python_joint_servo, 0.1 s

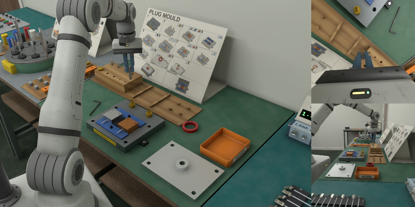R joints -44 35 80 -1 70 -13, 491 413 116, -4 -7 -100, -85 53 0, 11. Torso joints 365. Camera -23 -626 729, 43 71 -56, 84 -54 -4
arm.servo_j([-0.774, 0.615, 1.388, -0.025, 1.214, -0.233])
arm.gripper.move(0.011)
torso.move(0.365)

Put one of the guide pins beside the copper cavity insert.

arm.servo_j([-0.747, 0.459, 1.649, -0.030, 1.115, -0.255])
arm.gripper.move(0.000)
